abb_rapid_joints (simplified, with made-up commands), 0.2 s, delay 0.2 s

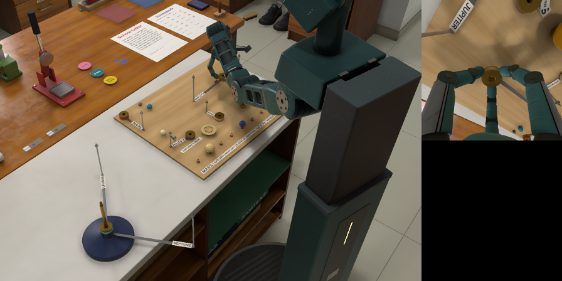R joints 12 51 63 -29 -86 -137, 645 -176 71, 0 0 -100, -49 87 0, 31, tips 0 -23 152, 20 12 153, -21 12 152. Torso joints 555. Base. Camera -575 757 1167, 59 -42 -69, -57 -82 2
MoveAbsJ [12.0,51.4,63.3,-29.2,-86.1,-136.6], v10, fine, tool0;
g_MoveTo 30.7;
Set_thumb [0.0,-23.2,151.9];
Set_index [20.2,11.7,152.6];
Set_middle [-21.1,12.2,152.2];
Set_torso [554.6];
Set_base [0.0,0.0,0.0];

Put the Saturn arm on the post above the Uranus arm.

MoveAbsJ [5.1,56.0,69.0,-28.9,-94.7,-142.6], v300, fine, tool0;
g_MoveTo 15.6;
Set_thumb [0.0,-7.6,145.4];
Set_index [0.2,-0.9,141.1];
Set_middle [-2.6,1.2,142.7];
Set_base [-0.2,0.0,0.0];
